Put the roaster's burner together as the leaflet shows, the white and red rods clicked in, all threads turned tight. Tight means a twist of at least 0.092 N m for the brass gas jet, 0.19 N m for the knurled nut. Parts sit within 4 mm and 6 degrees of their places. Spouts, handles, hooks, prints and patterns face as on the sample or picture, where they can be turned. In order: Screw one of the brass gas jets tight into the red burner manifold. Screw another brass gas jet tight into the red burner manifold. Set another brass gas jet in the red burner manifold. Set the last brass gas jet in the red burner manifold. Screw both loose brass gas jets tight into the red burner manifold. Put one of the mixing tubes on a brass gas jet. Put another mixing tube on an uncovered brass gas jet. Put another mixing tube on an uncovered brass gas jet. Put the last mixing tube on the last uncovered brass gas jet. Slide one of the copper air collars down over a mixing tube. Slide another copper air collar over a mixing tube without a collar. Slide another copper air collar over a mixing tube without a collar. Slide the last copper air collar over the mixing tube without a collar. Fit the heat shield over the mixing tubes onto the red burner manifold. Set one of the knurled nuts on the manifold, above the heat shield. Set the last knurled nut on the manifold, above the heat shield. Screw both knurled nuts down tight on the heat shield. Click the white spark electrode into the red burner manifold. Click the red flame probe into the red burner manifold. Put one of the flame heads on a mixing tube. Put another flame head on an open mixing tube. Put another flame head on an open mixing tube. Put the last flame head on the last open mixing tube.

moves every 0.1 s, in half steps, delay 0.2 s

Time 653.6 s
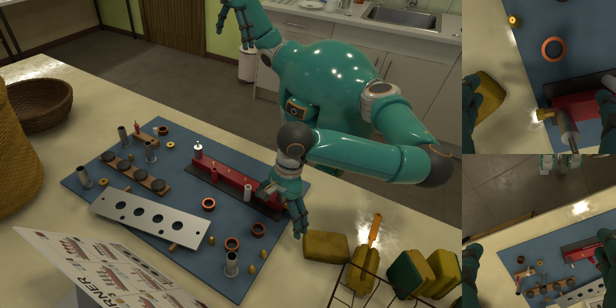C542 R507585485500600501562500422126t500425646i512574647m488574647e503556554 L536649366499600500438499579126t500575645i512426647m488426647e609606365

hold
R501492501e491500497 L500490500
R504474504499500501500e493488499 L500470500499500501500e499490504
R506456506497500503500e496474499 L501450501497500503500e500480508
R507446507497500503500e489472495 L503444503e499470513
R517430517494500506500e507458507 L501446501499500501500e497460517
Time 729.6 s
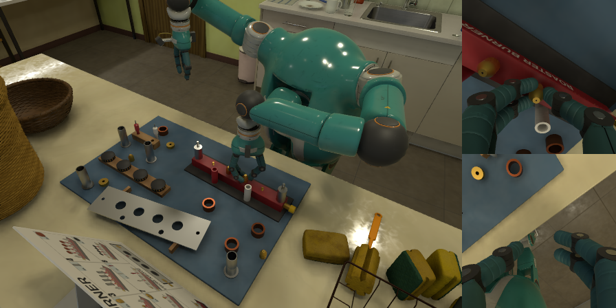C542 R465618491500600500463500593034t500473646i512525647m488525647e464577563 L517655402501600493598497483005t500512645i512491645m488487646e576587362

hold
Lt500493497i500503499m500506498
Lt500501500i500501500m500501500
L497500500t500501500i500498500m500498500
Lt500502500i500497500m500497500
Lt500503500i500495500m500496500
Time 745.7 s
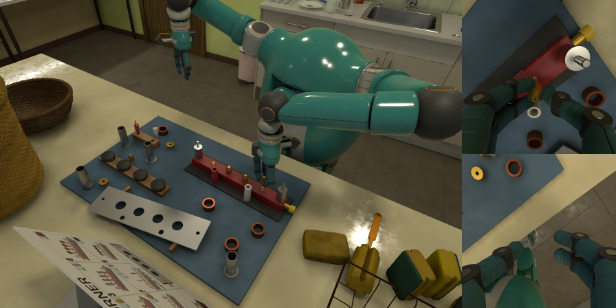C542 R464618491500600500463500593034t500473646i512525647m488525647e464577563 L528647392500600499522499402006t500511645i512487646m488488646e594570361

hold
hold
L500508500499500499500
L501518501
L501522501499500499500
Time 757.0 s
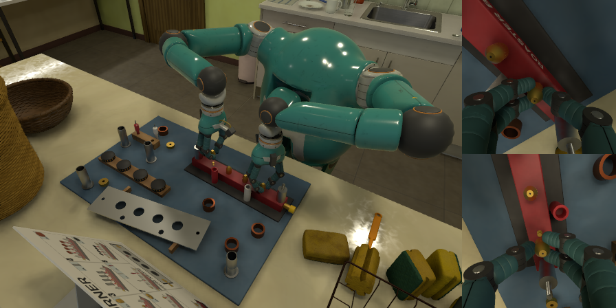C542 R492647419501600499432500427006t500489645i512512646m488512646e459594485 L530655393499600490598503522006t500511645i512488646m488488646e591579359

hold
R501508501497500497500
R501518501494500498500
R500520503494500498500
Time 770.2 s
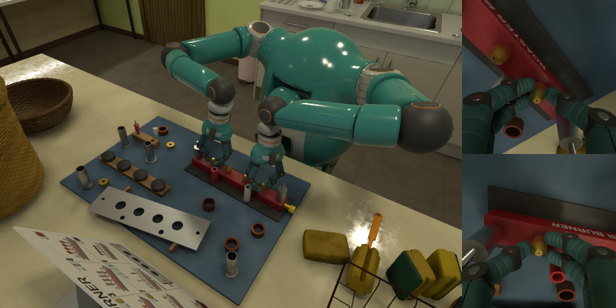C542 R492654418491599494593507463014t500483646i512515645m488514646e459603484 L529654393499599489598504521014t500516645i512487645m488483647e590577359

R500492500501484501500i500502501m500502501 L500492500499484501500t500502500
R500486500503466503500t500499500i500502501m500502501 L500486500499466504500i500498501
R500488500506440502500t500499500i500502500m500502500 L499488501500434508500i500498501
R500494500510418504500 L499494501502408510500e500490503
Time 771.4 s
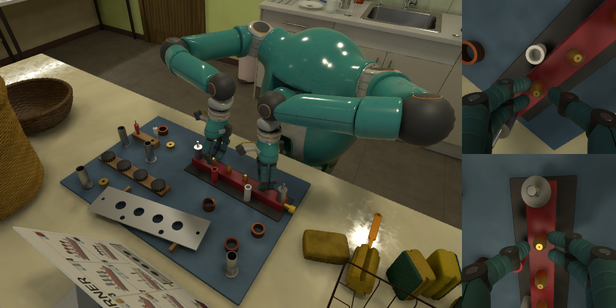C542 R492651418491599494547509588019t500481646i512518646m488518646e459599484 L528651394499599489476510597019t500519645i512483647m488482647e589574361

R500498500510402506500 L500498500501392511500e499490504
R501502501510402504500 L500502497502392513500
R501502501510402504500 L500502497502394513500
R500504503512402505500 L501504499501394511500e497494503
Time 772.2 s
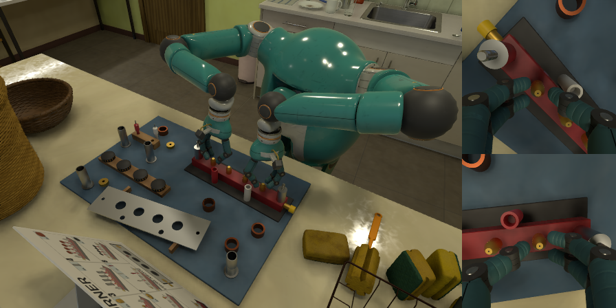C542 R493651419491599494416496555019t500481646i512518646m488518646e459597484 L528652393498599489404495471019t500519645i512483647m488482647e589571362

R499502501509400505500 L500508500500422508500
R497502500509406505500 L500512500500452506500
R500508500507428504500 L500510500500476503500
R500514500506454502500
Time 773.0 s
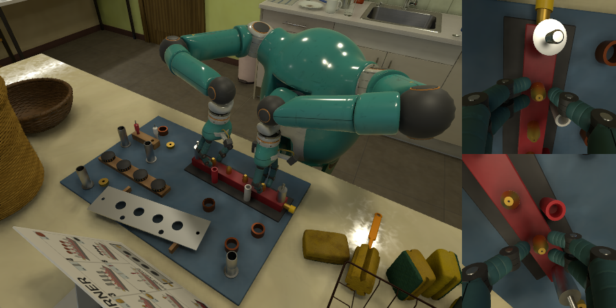C542 R493654419491599494412490454019t500481646i512518646m488518646e458598484 L528654393499599489448490415019t500519645i512483647m488482647e589571362

Rt500504500i500496500m500496500 Lt500496500i500504500m500504500
Rt500505500 L501500499t500495500i500505500m500505500
Rt500505500i500495500m500496500 Li500505500m500505500
R499500499t500505500i500495500m500495500 Li500505500m500505500
Rt500501500i500499500 Lt500498499i500501499m500501499
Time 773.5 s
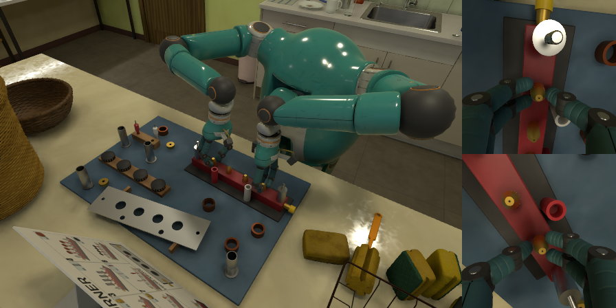C542 R493654419491599494412489454013t500485646i512515647m488515646e458598484 L528654393499599489448490415013t500516646i512486647m488485647e589571362

Rt500504498i500498499m500499499 Lt500493497i500504498m500505498
R500500500t500509496i500494498m500496498 Lt500488495i500507497m500508497
Rt500514494i500490496m500493497 Lt500487495i500508497m500508497
R500498500499508499500t500511496i500492497m500495498 L500500500500508500500t500487494m500508496
R500498497494544498500t500511495i500492497m500495498 L500500500498544496500t500487494i500507497m500509496
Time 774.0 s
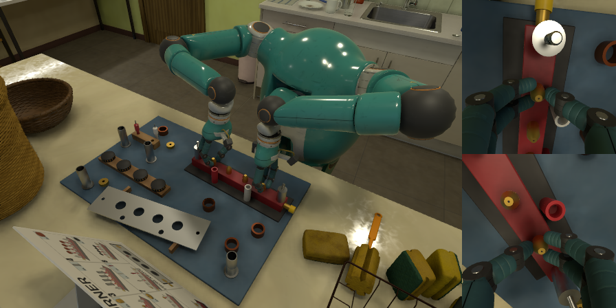C542 R493654419491599494412490454009t500486645i512513647m488512646e458598484 L528654393499599489448490415008t500514645i512489646m488488646e589571362

R500498497491582495500t500512495i500491497m500494498 L500500500500582492500t500486494i500508497m500510496e499502501
R500498497491600495500 L500500500499600489500
R500500497488606495500t500514494i500490496m500493497 L501500501499604489500
R500500497488606495500t500515493i500489495m500492497 L501500501499604489500e497506500
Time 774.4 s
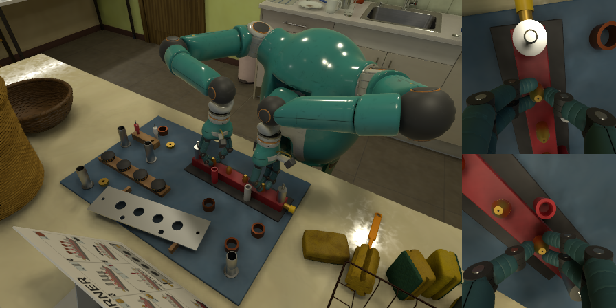C542 R493654419492599494402491485007t500487645i512512646m488511646e458598484 L528654393498599489423492436007t500513645i512490645m488489646e589571362

R499498499488606495500 L501500501498604487500
R499498499490606496500m500493497 L501500501498604487500
R499498499491606495500 L501500501499606486500e499504499
R500498500490604494500 L501500501501604487500
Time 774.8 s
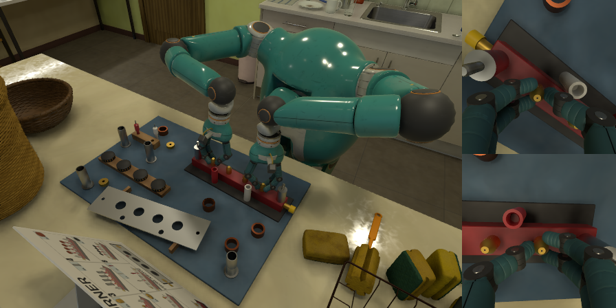C542 R493654418492599494414496551006t500488645i512512646m488510645e459600484 L528654393498599489400498499006t500513645i512490646m488489646e589572361

R500498500488604495500 L501500501499604489500
R500498500488604495500t500510495i500493497m500497499 L503500500499604489500i500509496e501504499
R500498500488606495500e499498501 L503500500498604487500
R499498501488606495500 L503500500498604487500
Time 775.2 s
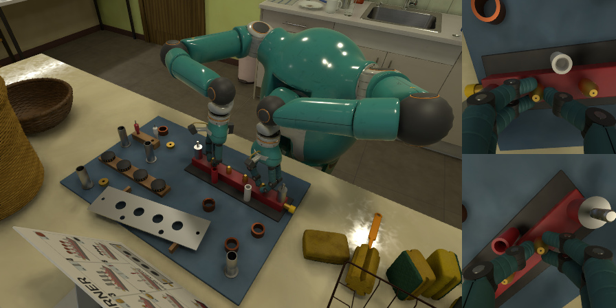C542 R493654418491599494477504597006t500487645i512512646m488510645e459601483 L528654393499599490429506570006t500512645i512490646m488488646e589574361

R500498500488604495500 L501500499499604489500
R500500500490604494500 L501500499499604489500t500490496i500508497m500509497e501504499
R501500501490604494500t500512495 L501500499498604487500t500489495i500509496m500510496
R501498501488604495500t500513494i500492497m500495499 L501500499498604487500t500488495m500511495
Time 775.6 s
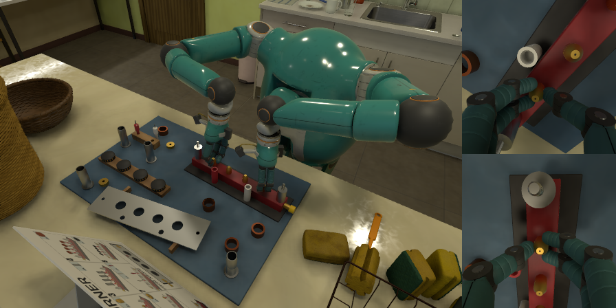C542 R492654418491599494553510584007t500487645i512512646m488510645e459602484 L528654394499599489500511599006t500512644i512490646m488488646e589575360

R501498501488606495500t500515493i500491497m500494498 L501502499499604489500e501502499
R501500501490606494500t500516493 L500500497499604489500
R501500501491598495500 L500500497499598489500
R503498500494560498500 L499500499500560494500
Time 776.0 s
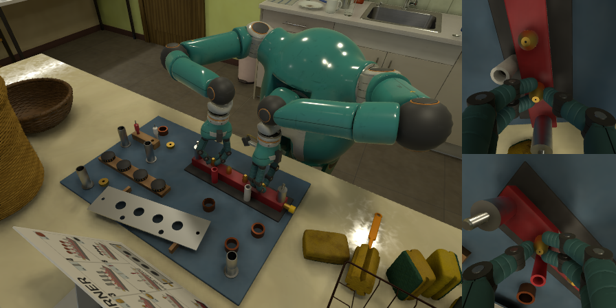C542 R492654418491599494599510511006t500487645i512511646m488510645e459604484 L529654394499599489577508563006t500512644i512490645m488488646e589576360

L500500500500522497500
hold
R503498500500500500500 Lt500490495i500507497m500509496
Lt500492497i500505498m500507497
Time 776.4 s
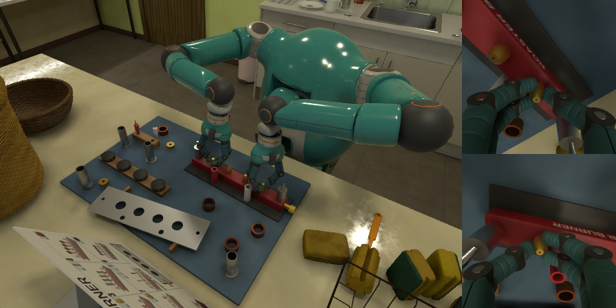C542 R492654418491599495593507465006t500487645i512511646m488510645e459605484 L529654393499599489598503521006t500513645i512491645m488489646e590577360

hold
Rt500512494i500493497m500496498 Lt500494498i500504499m500505498
Rt500504498i500498499m500499499 Lt500498499i500501500m500502499
Rt500499500i500501500m500501500 Lt500501500i500499500m500499500
Rt500498500i500502500m500502500 Lt500502500i500498500m500498500
Rt500497500i500503500m500503500 Lt500503500i500497500m500497500
R500500500t500497499i500504500m500504500 Li500497500m500497500
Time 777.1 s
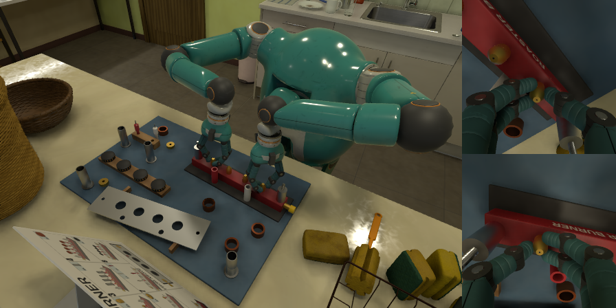C542 R492654418491599495593507464008t500485646i512512646m488510645e459605484 L529654393499599489598503521008t500514645i512490646m488487647e589577360

Lt500502500i500497500
Rm500503500
R500500500500498500500t500499500i500502500m500503500 L500498500499496501500i500497501m500498500
R500492500501484501500i500502501m500503501 L500492500500484503500t500501500i500497501
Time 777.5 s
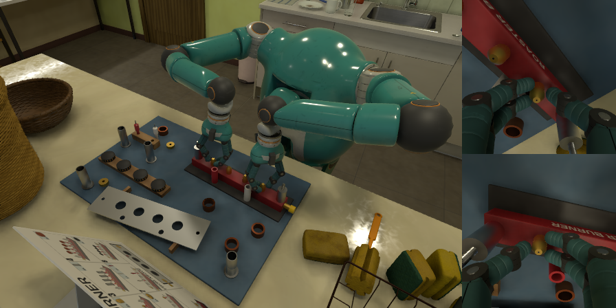C542 R492654418491599495593507464016t500482645i512515646m488514645e459605483 L529654393499599489598503521014t500517645i512487645m488484647e589577360

R500486500503466503500 L499486499500466503500i500497501
R500488500506440502500 L500488500499436507500e500486506
R500494500509416502500 L499494501501408511500t500501500e500486506
R499496499509406505500 L499498501502396513500
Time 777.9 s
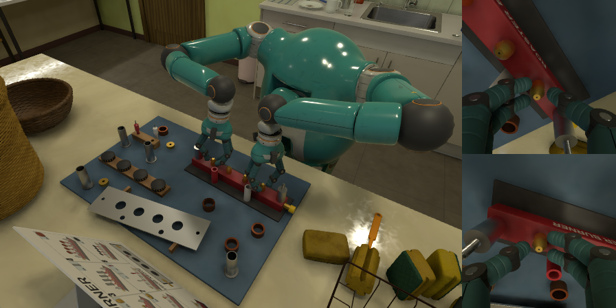C542 R492652418490599494597508477019t500481645i512518646m488517646e459604483 L529653393499599489594504533018t500518645i512484646m488483647e590576360

R500500497510404506500 L499500501501392511500
R501496499510402506500 L497496500499392513500e497490503
R501496499509402505500 L497496500499392513500
R501498501510402504500 L500498500501392511500
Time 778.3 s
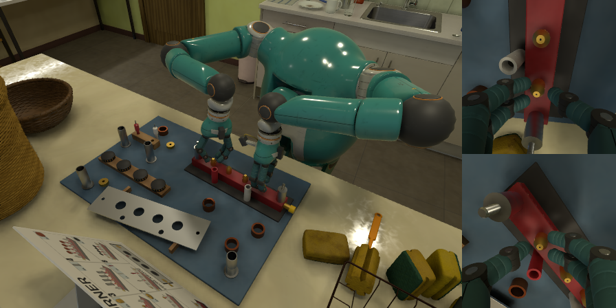C542 R492652418491599494590511543019t500481645i512518647m488518646e459602484 L529652394499599489546510588019t500519645i512483646m488482647e590574361

R503498500510402506500 L499496499502394513500e502490504
R501500499510402506500 L499498499501394514500
R503498500512400505500 L499498499499392513500
R501500501510402504500 L500502500501392511500e497494503
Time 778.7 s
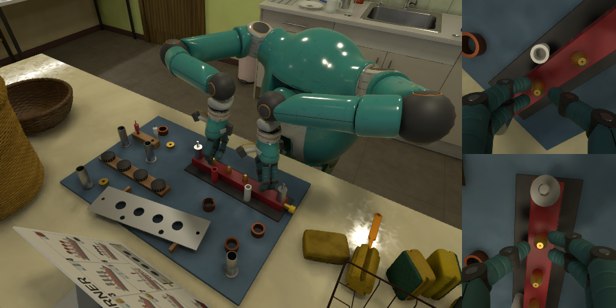C542 R492651418491599494537509592019t500481645i512518647m488518646e459600483 L528651394499599489467510594019t500519645i512483646m488482647e589572361

R500500500509402505500 L500502497501394511500
R500502503510402506500 L500502497501394511500
R501502501510402506500 L501502499499392513500e499490504
R500502500510402504500 L501502499499392513500
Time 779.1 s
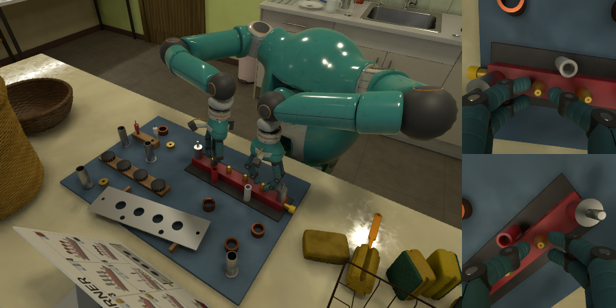C542 R493651418491599494464502593019t500481645i512518647m488518646e459599484 L528652393499599489409504541019t500519645i512483646m488482647e589571362

R499502501510402504500 L500502500501394511500
R500504503510402506500 L500502500501394511500e500490503
R500504503510400506500 L501504499501398511500
R499502501510400504500 L501508501499422510500
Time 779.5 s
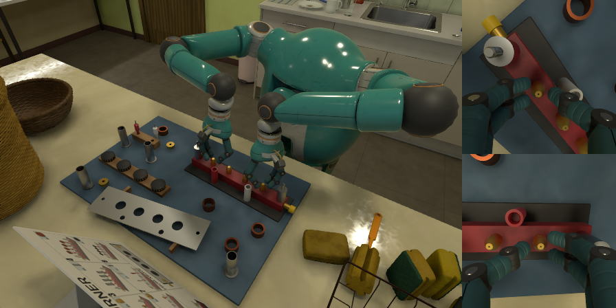C542 R493651418491599494411495545019t500481645i512518647m488518646e459598484 L528652393499599489407495463019t500519645i512483646m488482647e589570362

R499502501510406504500 L503514500500450506500
R500508500507428504500 L500510500500476503500
R500514500504452504500
R500510500501476501500
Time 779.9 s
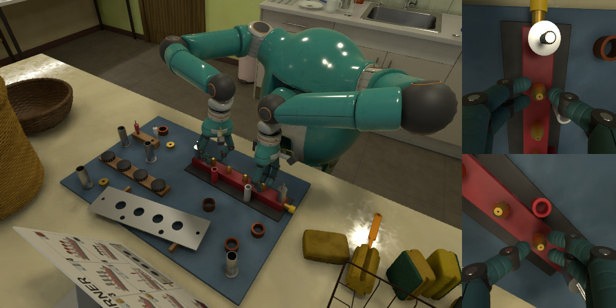C542 R493652419491599494404490472019t500481645i512518647m488518646e458598484 L529654393499599489444490418019t500519645i512483646m488482647e589569363

L500500500
hold
hold
Rt500504500i500495500m500495500 Lt500496500i500505500m500505500
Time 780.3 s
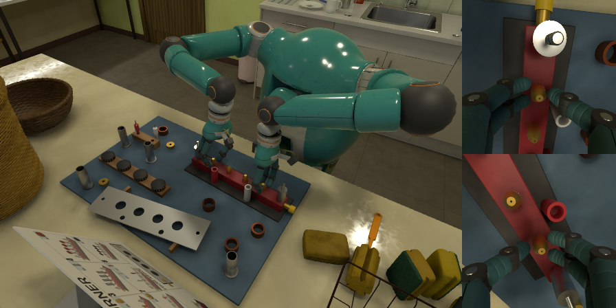C542 R493654419491599494413489452019t500481645i512518647m488518646e458598484 L529654393499599489447490416019t500519645i512483646m488482647e588569363

R499502501 L499500499
Rt500504500i500494500 Lt500496500i500505500m500505500
Rt500504500i500495500m500495500 Lt500496500i500505500m500505500
Rt500504500i500499499 Lt500499500i500501500m500501500
Rt500502499i500497498m500499499 Lt500495498i500504498m500505498
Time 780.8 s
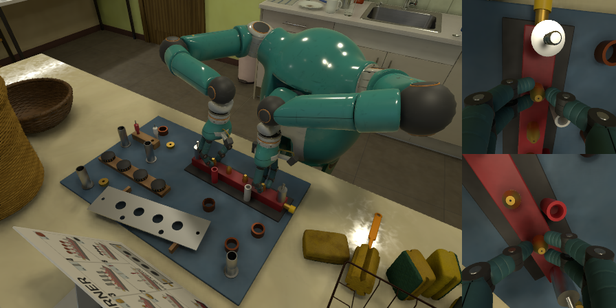C542 R493654419491599494413489452011t500485645i512513647m488513646e458599485 L528654393499599489447490416011t500515645i512487647m488487647e588569363

Rt500507497i500493497m500496498 Lt500489495i500507496m500509496
R499500499t500509496i500491497m500494497 Lt500486494i500510496m500511495
R500500497499524499500t500509496 L500500500500522497500t500487494
R501500499494566498500t500510496i500492497m500494498 L500500500501564493500t500486494m500511495e500502500
R501500499491596495500i500492497 L499500501499594489500
R501500499490604494500t500512495i500490496m500493497 L499500501499602489500m500511496
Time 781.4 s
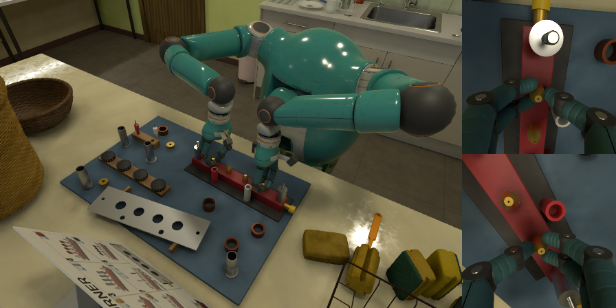C542 R493654419491599494410490458007t500486645i512512646m488510646e458599484 L528654393499599489442490419007t500513645i512491645m488489646e588570363

R500500497488606495500t500513494i500489496m500492497 L499500501499602489500e501502499
R500498497488606495500t500514494 L501500501499602489500
R499498499488606495500 L501500501499604489500
R499500499490606494500 L501500501499604486500
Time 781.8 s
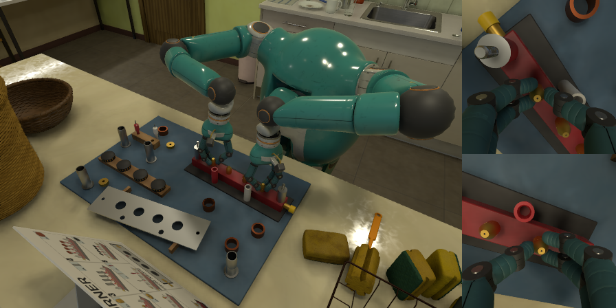C542 R493654418491599494405494532006t500487645i512511646m488510645e458600484 L528654393499599489402496479006t500513645i512490646m488489646e588571362

R499500499490606494500 L501500501498604487500e497502500
R499498499488606495500 L501500501499602489500
R499498499488606495500 L501500501499602489500
R499500499490606494500 L503500500498602487500
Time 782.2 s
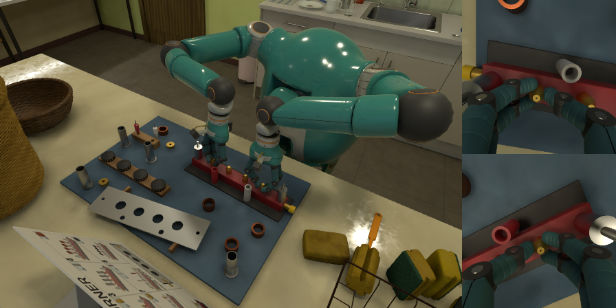C542 R493654418492599494457502590006t500487645i512511646m488509645e459602484 L528654393499599489416505554006t500513644i512490646m488489647e588572362

R499500499490606494500t500510496i500492497m500496499 L503500500498604487500e500502500
R500498500488606495500 L501500499499604486500
R500498500488604495500t500511495i500491497 L501500499501602487500
R500500500490606494500t500510495i500493497 L501500499499602489500e503504497
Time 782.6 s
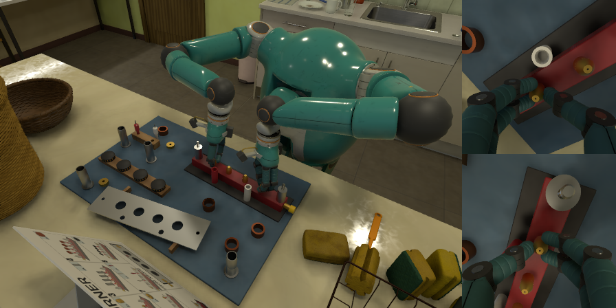C542 R492654418492599494525508596006t500487645i512511646m488509645e459603484 L528655394499599489469510594006t500512644i512490646m488488647e588573361

R500500500490606494500e499504499 L503500497499604489500t500488495m500513494
R500500500488606495500t500511495i500492497 L501500499498604487500
R500500500488606495500i500493498m500497499 L500500497498602487500
R501500501490606494500t500512494i500492497m500496498 L500500497499602489500e501502499
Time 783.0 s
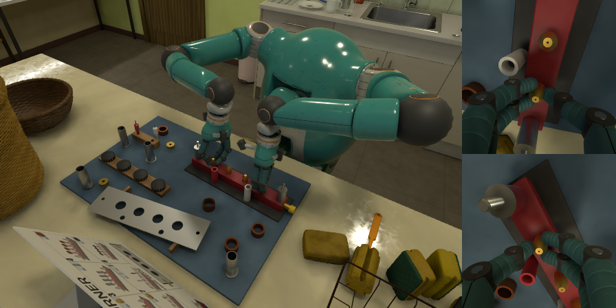C542 R492654418492599494591510540007t500486645i512511646m488509646e459605484 L529655394499599489554510584006t500512644i512490646m488488647e589574361

R501500501491582495500t500514494i500491497m500495498 L500500497500580492500
R501500501496540499500t500516492i500490496m500494497 L499500499500540494500
Rt500515493
hold
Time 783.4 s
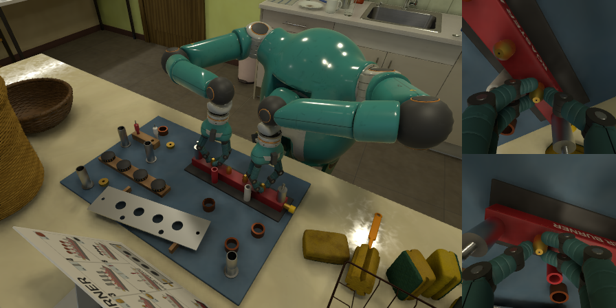C542 R492654418491599494596507473007t500486645i512511646m488509646e459607484 L529655394499599489594505534006t500512644i512491645m488488647e589575360

hold
Rt500508497i500495499m500497499 Lt500494498i500504499m500506498
Rt500501500i500500501m500500501 Lt500501500i500501500m500501500
Rt500499500i500502500m500502500 Lt500501500i500498500m500498500
Rt500498500i500503500m500503500 Lt500502500i500497500m500497500
R500500500t500497499i500504499m500504499 Lt500503500i500496500m500496500
Li500496500
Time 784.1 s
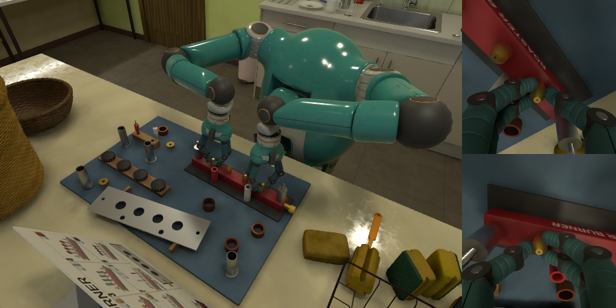C542 R492654418491599494593506464009t500485646i512512646m488510646e459607484 L529654393500599489597503524009t500515645i512490646m488487647e589575360

Ri500502500
Ri500502501m500503501 Li500497501m500497500
Ri500502501m500503501 Lt500501500i500497501m500498499
Rm500503501
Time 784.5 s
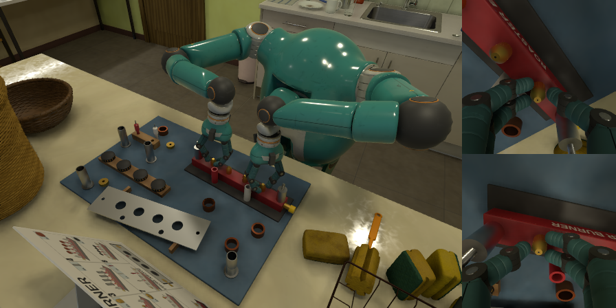C542 R492654418491599494593506464016t500482645i512516646m488515646e459607484 L529655393500599488597503524017t500518645i512485646m488483647e589575360

R500496500500492500500i500502500 L500496500500492503500i500498500
R500488500503478500500m500502500 L500488500500478503500
R500486500506454502500 L500486500500454506500t500501500
R499492499507430504500m500501500 L500492500500426508500i500499500e502488504
R500498497509416502500 L500498500501408511500e498490506
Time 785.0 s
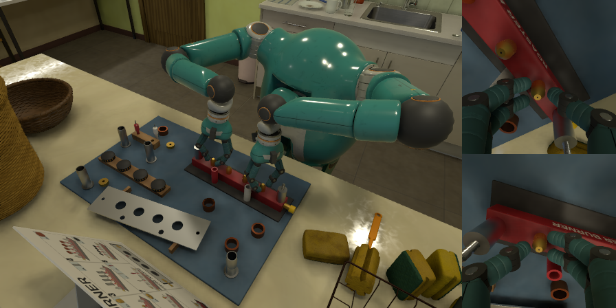C542 R492653418491599494597507476019t500482645i512518646m488517646e459606484 L529653393499599489593505536019t500518645i512483646m488482646e589575360

R500498497510410501500 L497498500501404511500
R500500500509410502500 L499498501501404511500
R500498500509410502500 L499496501501402511500e499492504
R500498500509410502500 L499498499501402511500
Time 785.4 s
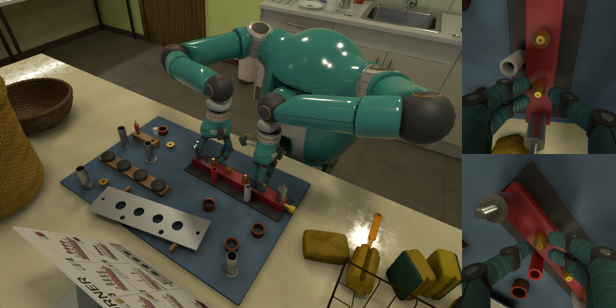C542 R492652418493600495595508530019t500482645i512518646m488518646e459604484 L529652393499599489557510581020t500519645i512482646m488482646e589573361

R501500499509408502500 L499500499501404511500
R503504500507408501500 L500504500501404511500e497494503
R501502499507410501500 L499500499501402511500
R499502501507410501500 L499500499501402511500
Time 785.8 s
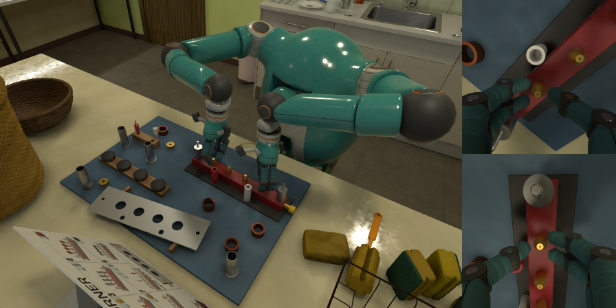C542 R492652418494600496547506588019t500482645i512518646m488518646e459603484 L528652393499599489478510597020t500519645i512482646m488482646e589572361

R501502501507410501500 L501502499501404511500e496494504
R500506500504422501500 L501502499501404511500
R500512500503442500500 L499502499501402511500
R500510500501466501500 L499506499500416508500e497492503
